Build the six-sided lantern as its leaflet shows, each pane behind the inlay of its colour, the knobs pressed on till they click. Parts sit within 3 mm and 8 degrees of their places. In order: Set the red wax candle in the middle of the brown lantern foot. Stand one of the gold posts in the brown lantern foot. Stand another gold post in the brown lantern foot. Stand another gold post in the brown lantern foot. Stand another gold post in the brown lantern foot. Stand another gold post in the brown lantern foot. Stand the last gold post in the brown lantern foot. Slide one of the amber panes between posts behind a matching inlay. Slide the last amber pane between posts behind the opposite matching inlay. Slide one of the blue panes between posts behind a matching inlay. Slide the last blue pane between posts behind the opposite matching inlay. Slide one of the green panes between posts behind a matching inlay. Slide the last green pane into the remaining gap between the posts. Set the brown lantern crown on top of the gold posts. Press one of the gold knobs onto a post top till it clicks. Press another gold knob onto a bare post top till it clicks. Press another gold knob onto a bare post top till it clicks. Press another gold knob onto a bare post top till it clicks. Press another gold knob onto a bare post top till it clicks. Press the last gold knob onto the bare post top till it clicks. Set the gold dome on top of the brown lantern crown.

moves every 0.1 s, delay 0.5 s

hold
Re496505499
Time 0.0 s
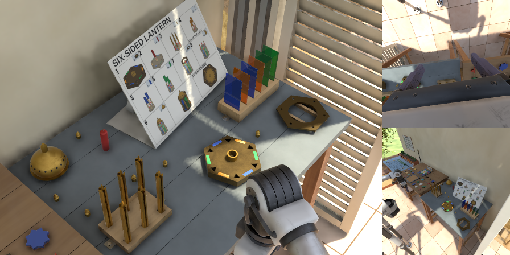C546 R529705357501600500440501420110e570667280

Re490513499
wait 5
B502500500
B510500500
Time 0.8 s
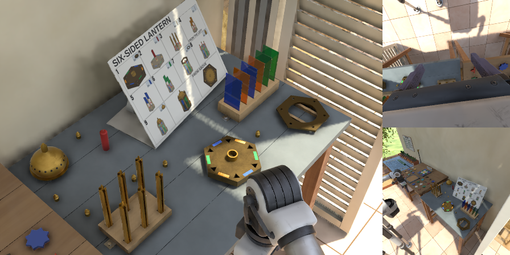C546 R529705357501600500440501420110e568670280

B522500500
B536500500
B547500500
B556500500
B561500500
B564500501
B564500501
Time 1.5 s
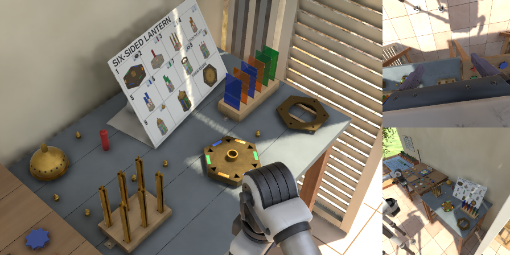C546 R522704362500600500440501420110e561670285

B560500500
B553500500
B544500500
B533500500
B520500500
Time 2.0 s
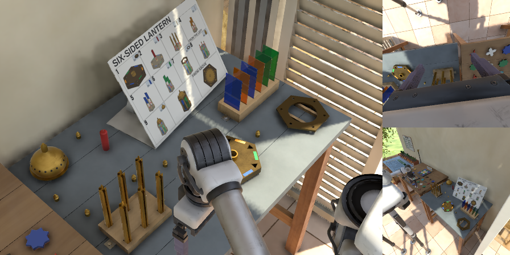C546 R499705379501600500440501420110e535670305

B508500500
hold
hold
hold
hold
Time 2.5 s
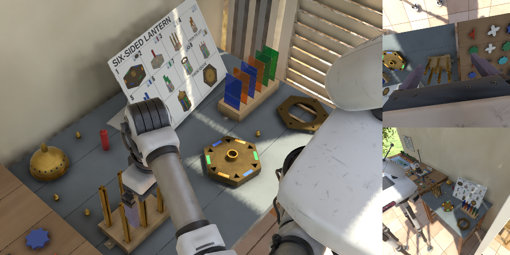C546 R479705395501600500440501420110e518670318

hold
hold
R495505512500500500490
R489511526500500500473
R484516539
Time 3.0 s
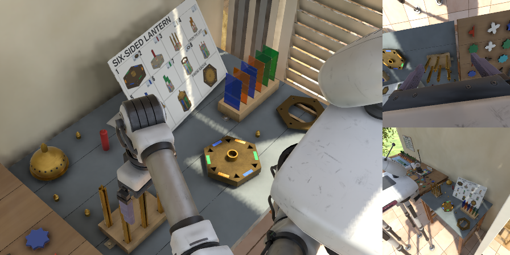C546 R479705395501600500440501420110e518670318

R482518546500500500460e462490531
R481520549500500500463e460493535
R480520550501500501461e454509537
R480521550501500501500e455515539
R480522550501500501482
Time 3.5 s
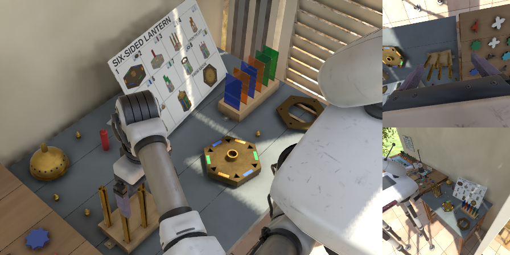C546 R475709404501600500440501420103e509669324

R480522550
R480521550
R480522549500500500500
R480522549
R480523549
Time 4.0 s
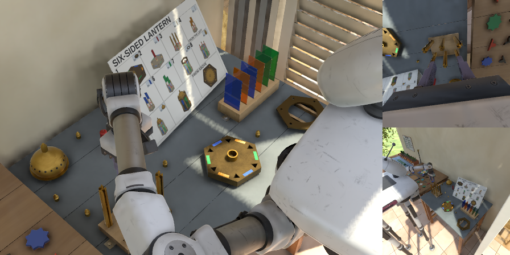C546 R464720430501600500440501420042e486671344

R481523549501500501500
R481524549
R480524548
R480526547
R481527547
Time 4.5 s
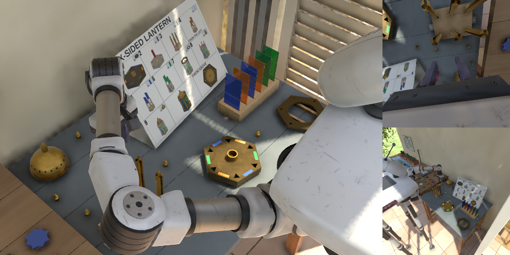C546 R453732456501600499440500420042e472675369

R482529546
R483530542
R487527531
R491522519
R496513509
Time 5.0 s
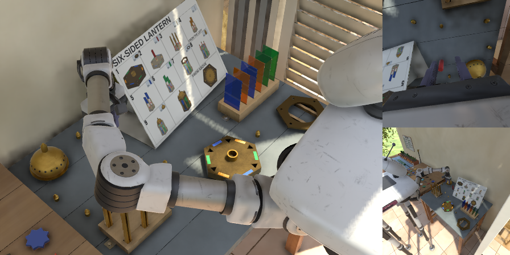C546 R443745482501600500440500420042e467684396

R499505503
hold
hold
R499508498
R498517497
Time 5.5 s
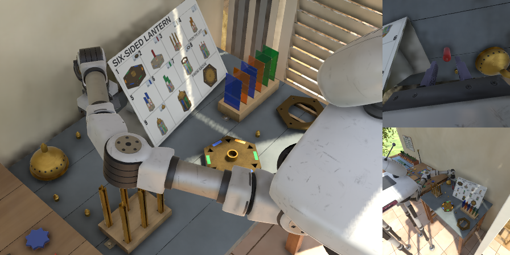C546 R437758496500600500440500420042e467693412

R498522498
R499522499
R500519500
R500513500
R500507500
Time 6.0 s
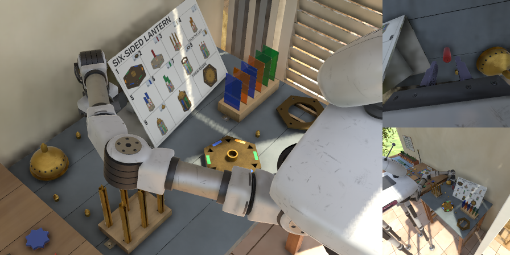C546 R437763495500600500440500420042e467694411

hold
hold
R500500500500499500460
R500500500500499500460
R500499500500500500460
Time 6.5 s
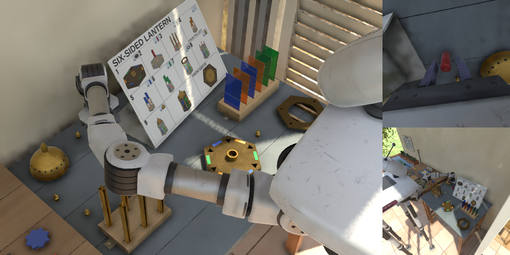C546 R436770495500600500440500420042e466699412

hold
R500500500
R500500500500500500468
hold
hold
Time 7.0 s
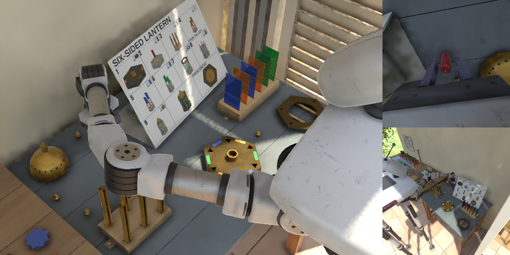C546 R436770495500600500440500420039e466699412

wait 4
R502490499
R506479497
R519474492
R532476486
R543481483
R548484483
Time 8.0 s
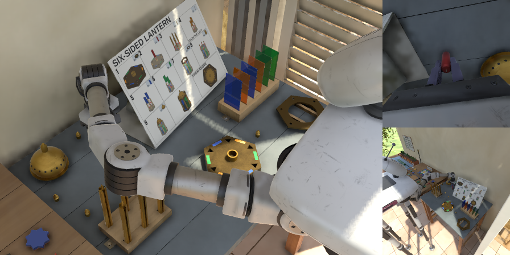C546 R437769495500600500440500420021e466698411

R551487484
R552489485
R553490487
R554492489
R555494491
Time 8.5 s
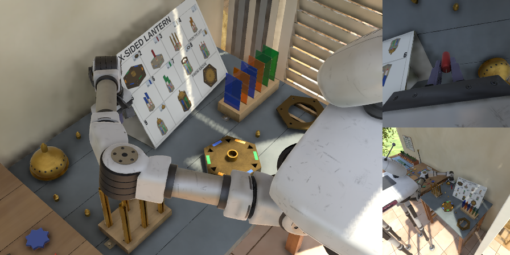C546 R452758489499600500440500420021e466689400

R555495492
R555496494
R555496496
R556498497e504489520
R555501498
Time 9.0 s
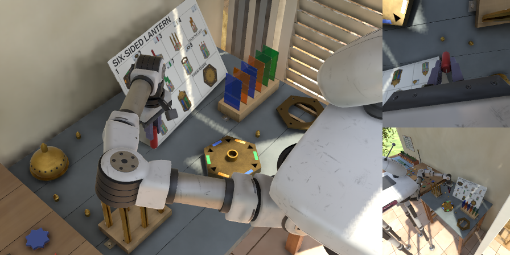C546 R480752483500600500440500420021e467683394

R554504501
R551508503
R538512503
R523513502
R511509501
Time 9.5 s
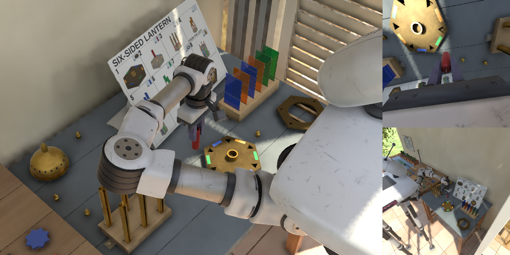C546 R509750480500600500440500420021e469678403

hold
hold
hold
R499501500
R499503499
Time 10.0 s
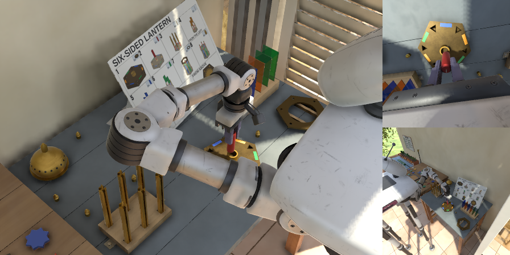C546 R529755481500600500440500420021e471678416

R500507499
R500510499
R500513500
R500513500
R500508500
hold
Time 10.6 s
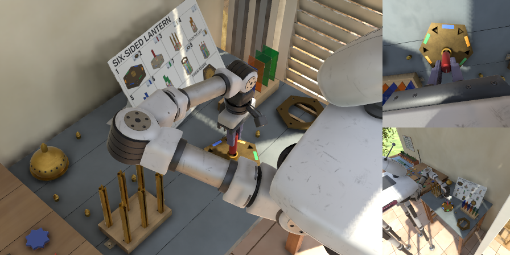C546 R529757481500600500440500420021e471679416

hold
R500501500499500500521
hold
hold
hold
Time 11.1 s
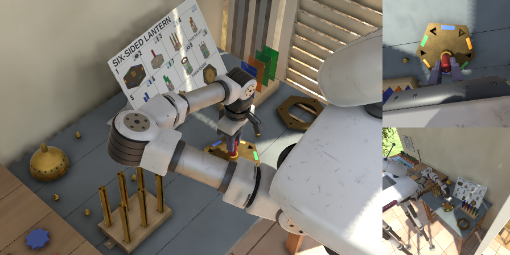C546 R529762481500600500440500420021e470681417

hold
hold
hold
hold
R500487500
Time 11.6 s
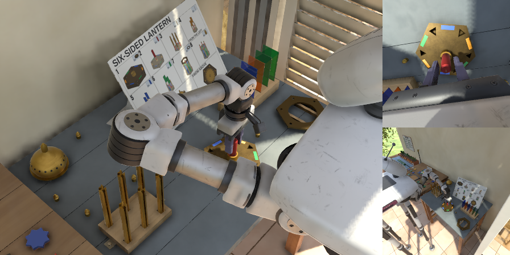C546 R529762481500600499440499420042e470682417

R499474500
R494467495500502500500
R488467489500503500496
R478469480500505500500
R468472472500507500494
R462476466499508500500
R461480465499508500500
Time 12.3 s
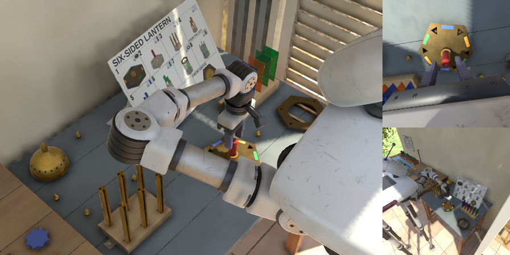C546 R528753480500600499439500421042e471677414

R460482465500508500500
R459484464500507500500
R459486463499507500500
R459488463499508500500
R458490464499508500500
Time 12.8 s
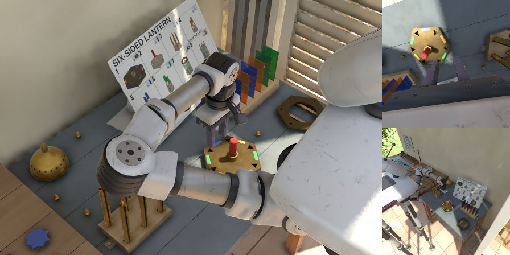C546 R512738466501600500430500429036e469675387

R459493465500507501500
R468499472500506501500
R478504481499504500500
R488505491499502500500
hold
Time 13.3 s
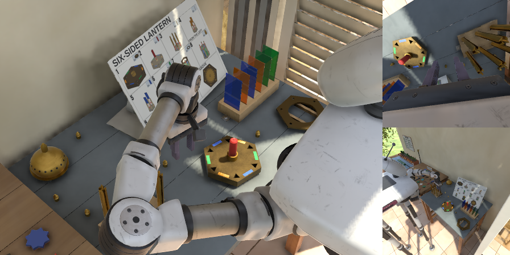C546 R490731446501600500420501440036e475681358

hold
hold
R500509500e501499499
R501519501e500504498
R501525501e498512500
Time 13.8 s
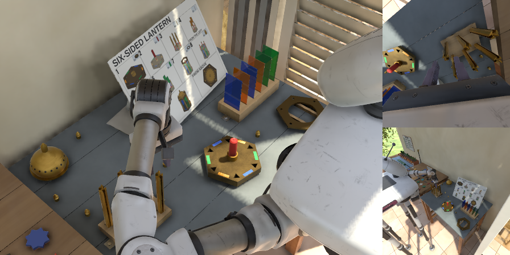C546 R480732437501600500417501445036e479686348

R500526501e498513498
R500521500e499510499
R500515500
R500508500
hold
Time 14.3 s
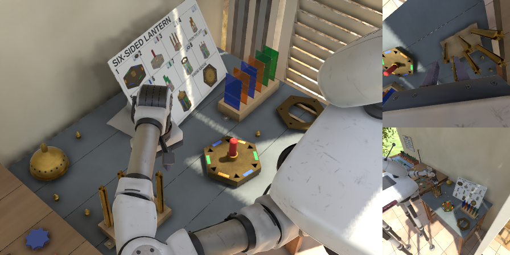C546 R481738437501600500417500445036e478688348

hold
R500499500500500500464
hold
hold
hold
